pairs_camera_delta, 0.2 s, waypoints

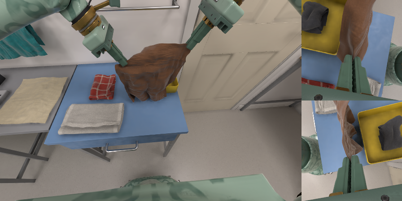R 122 -173 352, -47 53 70, -9 -82 56, 2. L -93 -132 385, 48 46 75, 10 82 -57, 2. Base. Head -5 55. Camera 1282, 0 -57 -82

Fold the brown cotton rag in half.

R: position x=+2 y=+17 z=+8 rotation rx=-0.1 ry=+0.1 rz=+0.0 grip=-1 | L: position x=+1 y=+18 z=+9 rotation rx=-0.1 ry=+0.0 rz=+0.1 grip=-2 | base forward=+0 left=+0 turn_left=+0.0
